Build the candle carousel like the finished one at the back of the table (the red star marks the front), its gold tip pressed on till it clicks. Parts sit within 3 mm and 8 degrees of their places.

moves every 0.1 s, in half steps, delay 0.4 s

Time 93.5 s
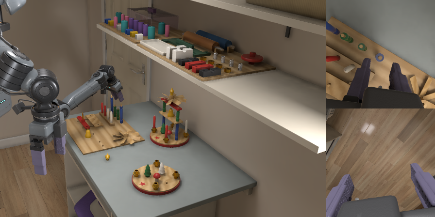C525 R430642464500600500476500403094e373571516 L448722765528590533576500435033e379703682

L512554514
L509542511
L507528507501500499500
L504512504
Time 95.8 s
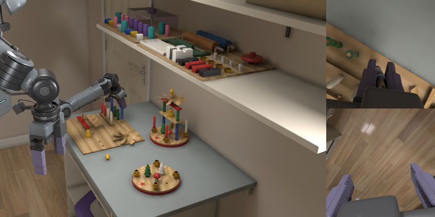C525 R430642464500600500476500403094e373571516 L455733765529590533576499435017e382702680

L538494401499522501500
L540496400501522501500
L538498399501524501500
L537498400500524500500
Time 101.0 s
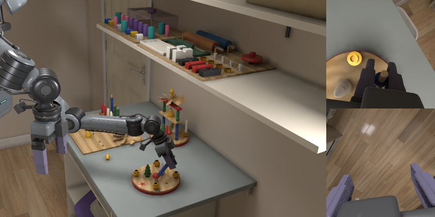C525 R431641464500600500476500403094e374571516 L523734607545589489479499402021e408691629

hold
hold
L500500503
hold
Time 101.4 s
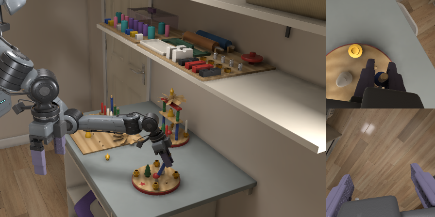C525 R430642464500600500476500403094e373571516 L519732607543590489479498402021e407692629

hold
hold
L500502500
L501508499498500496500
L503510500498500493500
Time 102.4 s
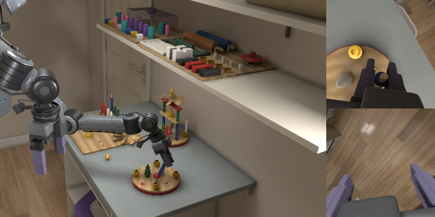C525 R430641464500600500476500403094e373571516 L519732607545589489479498402021e406693629

L496524499498500496500
L493528499497500497500
L492502500500500503500
hold
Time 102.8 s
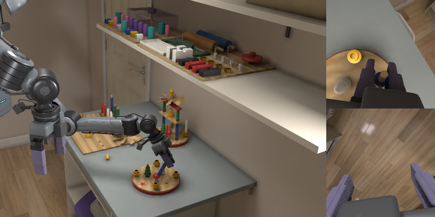C525 R431641464500600500476500403094e373571516 L521733607549586487479497402021e404695629

hold
hold
hold
hold
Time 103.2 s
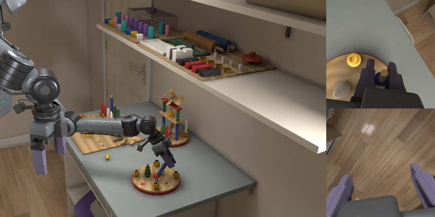C525 R431641464500600500476500403094e374571516 L521733607552584486478497402021e403696629

L496492499500498503500
L496482499
L497484500
hold
L500498500
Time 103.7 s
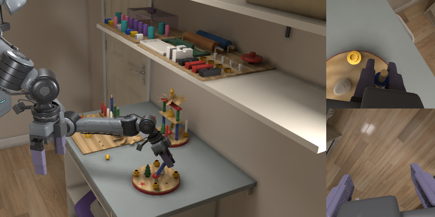C525 R431641464500600500476500403094e373571516 L521733607551585486479497402021e404696629

hold
hold
hold
hold
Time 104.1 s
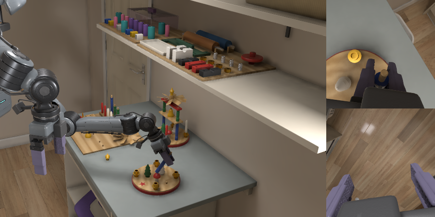C525 R430642464500600500476500403094e373571516 L520730607550585487479497402021e404695629

L501500501
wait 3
L500502500
L501506501500500494500
L503510500500500492500
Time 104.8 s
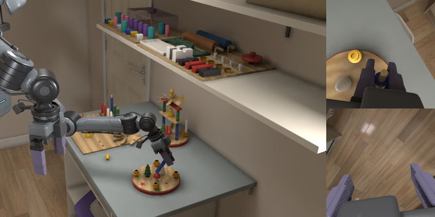C525 R430642464500600500476500403094e373571516 L520730607550585487479497402021e404695629

L501512499498500493500
L504510498497500492500
L506510500498500490500
L503512500498500490500
L501514499498500490500
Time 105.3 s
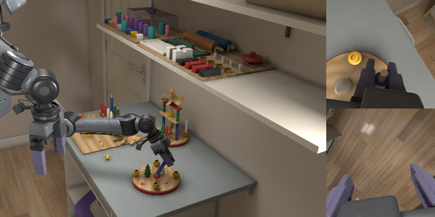C525 R430642464500600500476500403094e373571516 L521732607554583487479498402021e403696629

L499518499498502490500
L497522500498500490500
L497502500500500500500
hold
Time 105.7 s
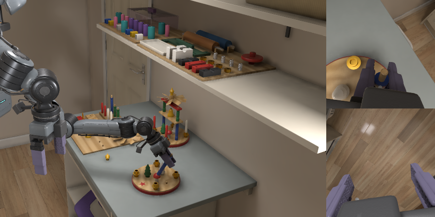C525 R431641464500600500476500403094e373571516 L522732607559579485479497402021e401698629

L497502500500500503500
hold
hold
hold
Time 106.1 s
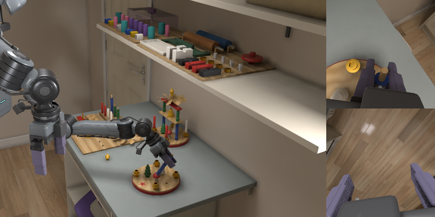C525 R430642464500600500476500403094e374571516 L523732607562577485479498402021e399699629

L497494500
L497488500
L501484499
L503484500
hold
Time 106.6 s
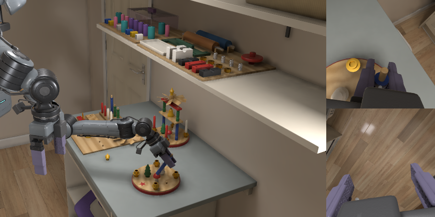C525 R431641464500600500476500403094e373571516 L522732607562577485479497402021e399699629

hold
hold
hold
L501502499500500497500
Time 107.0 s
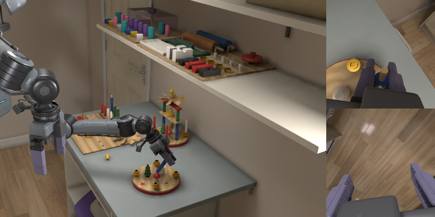C525 R430641464500600500476500403094e373571516 L522729607562577485479497402021e400699629

L501506499498500493500
L501508499498500490500
L504510498498500487500
L506508500497500486500
L503508500497500486500
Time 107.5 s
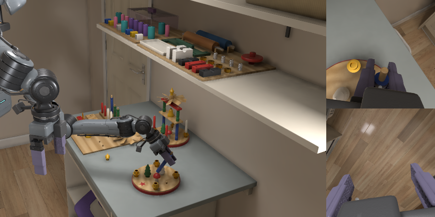C525 R430642464500600500476500403094e373571516 L523730607563576485479498402021e399699629

L503508500495498485500
L503508500495498485500
L501514499497500483500
L501518499497500486500
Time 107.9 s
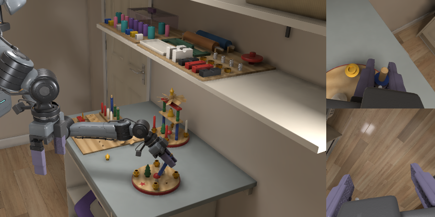C525 R430642464500600500476500403094e373571516 L523732606570570483479498402021e396702629

L497522500497500489500
L494526500498500490500
L494502500500500503500
hold
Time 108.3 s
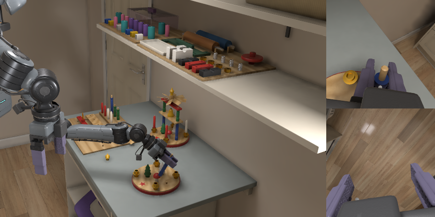C525 R431641464500600500476500403094e374571516 L525731606578560482479497402021e393704629

hold
hold
hold
hold
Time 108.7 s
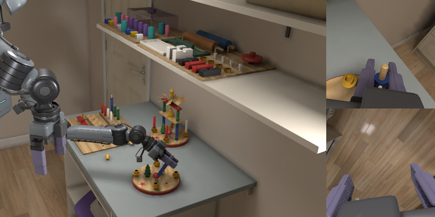C525 R431641464500600500476500403094e374571516 L526732606580557481479497402021e392705630

L500494500
L500486500
L500482500
L500484500
L500490500
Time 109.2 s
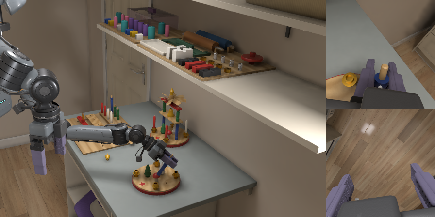C525 R431641464500600500476500403094e373571516 L525732606579558481479497402021e392705630

hold
hold
hold
L500484500
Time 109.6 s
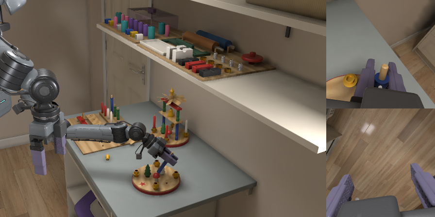C525 R430642464500600500476500403094e373571516 L525728606579558481479497402021e392705629

L496464504
L485450519500496492500
L470450535500492483500
L456460549499488477500
L451470558499486472500
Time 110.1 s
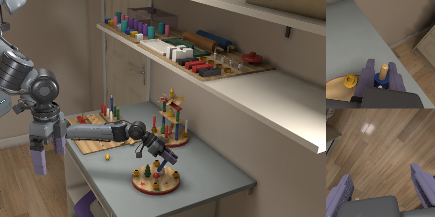C525 R430642464500600500476500403094e373571516 L525726606579558481479497402021e392704629

L449488559498486470500
L452506556499488472500
L458528551498488470500
L462544546498488470500
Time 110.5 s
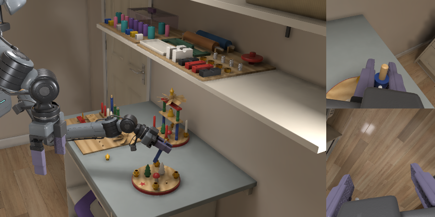C525 R430642464500600500476500403094e373571516 L519716613586549486484499401021e384710632

L466554539498488473500
L473556532499492477500
L481546520501494487500
L488534513501496496500
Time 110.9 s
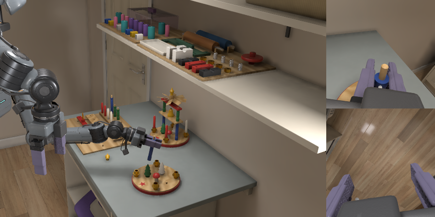C525 R430642464500600500476500403094e373571516 L507719627596526495495500400021e367716637

L495518506
hold
L501502501500500500500
hold
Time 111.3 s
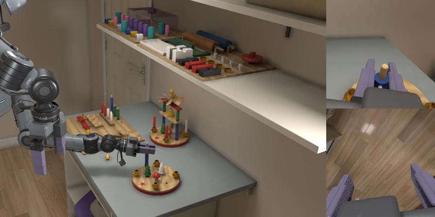C525 R430642464500600500476500403094e373571516 L502729633599513501501500400021e357718638

hold
hold
L500504500
L501506501
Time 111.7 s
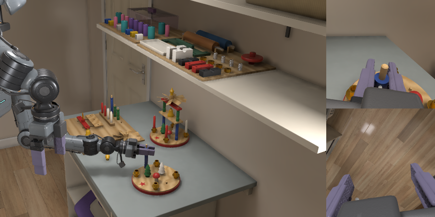C525 R430642464500600500476500403094e373571516 L501731633599512501501500400021e356719639

L501508501
L500510500
L500510500
L500510500
L500508500
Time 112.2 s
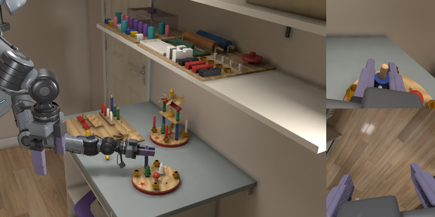C525 R430642464500600500476500403094e373571516 L502732634599512501501500400021e357718639

L500508500
L500506500
L500504500
hold
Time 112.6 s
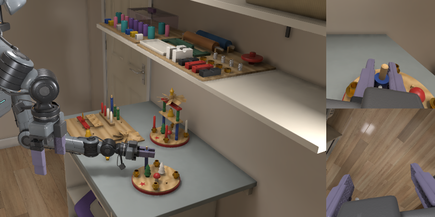C525 R430642464500600500476500403094e373571516 L502734634599512501501500400021e357718639

L500502500
hold
hold
L500500500500500500512
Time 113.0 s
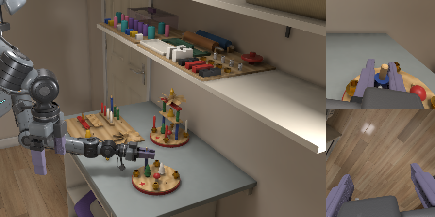C525 R430642464500600500476500403094e373571516 L501735634599512501501500400021e357718639

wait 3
L500496500
L500480500
L500460500
L500440500
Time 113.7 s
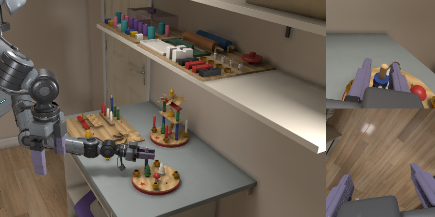C525 R430642464500600500476500403094e373571516 L501736634599512501501500400033e357718639

L497430503
L493438519503498500500e494500497
L486452541506494500500
L474468569507488504500
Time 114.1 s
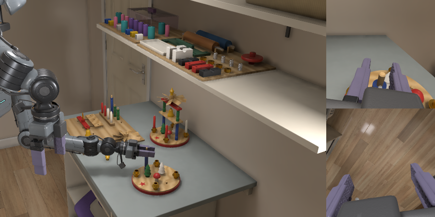C525 R430642464500600500476500403094e373571516 L501732634599512501501500400033e357718639

L464478590509484508500
L462486601507482513500
L460492606503480514500
L459496604498478517500
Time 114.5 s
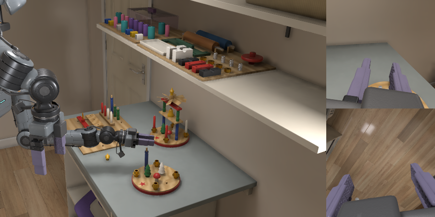C525 R430641464500600500476500403094e374571516 L500718638599513504503502400033e355719639

L456500604495478520500
L458502606494478521500
L458502606494476521500
L458502603492476520500
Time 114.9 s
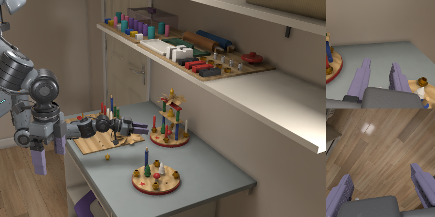C525 R430642464500600500476500403094e373571516 L491714660596521517516508402033e350719644

L458502603491478519500
L456502604491476519500
L455500603489476520500
L456500602488478519500
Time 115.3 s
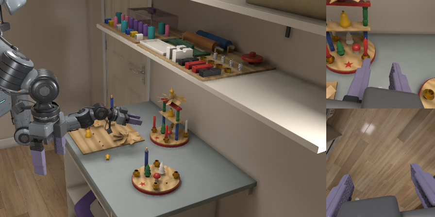C525 R430642464500600500476500403094e373571516 L481715683587537532532507405033e348719648

L456502602488478519500
L455502603486476517500
L455502603485476516500
L455500600485478516500
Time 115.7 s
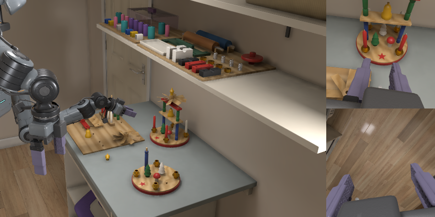C525 R430642464500600500476500403094e374571516 L472715706574552543547506412033e351719654

L455500600485478516500
L455500600483478515500
L455500600482478513500
L455500597481478512500
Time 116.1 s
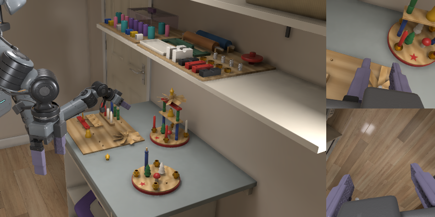C525 R430642464500600500476500403094e374571516 L463715726561564548559504420033e359717659

L455500597482478510500
L455502597482478510500
L456502599483480509500
L457504597487482507500
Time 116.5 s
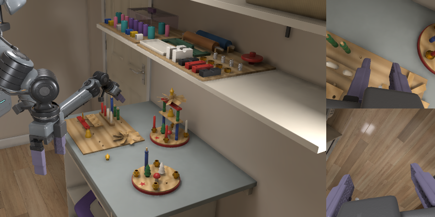C525 R430642464500600500476500403094e373571516 L451716751543577547573501431033e369712669

L457510595490486507500
L461514587493490507500
L467516579497494506500
L476518557500496503500
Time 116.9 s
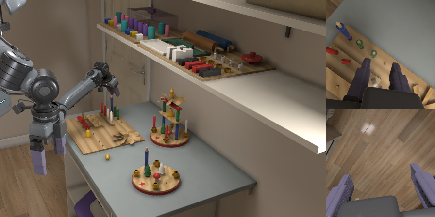C525 R430642464500600500476500403094e373571516 L441716773529586541583498444033e376704683

L485516536501498501500
L493510516
hold
hold
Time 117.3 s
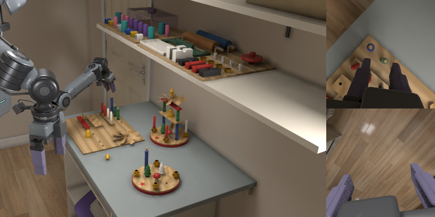C525 R430642464500600500476500403094e373571516 L433719793522590538587499451033e378694696

hold
L504514504
L506530508
L507542513
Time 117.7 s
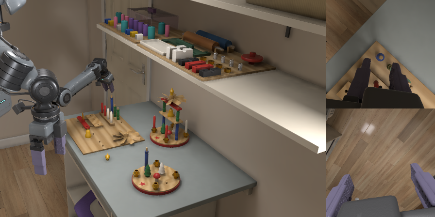C525 R430642464500600500476500403094e374571516 L431721798521590538588500452033e378692698

L509550514
L510554515
L510552515500502500500
L507546513
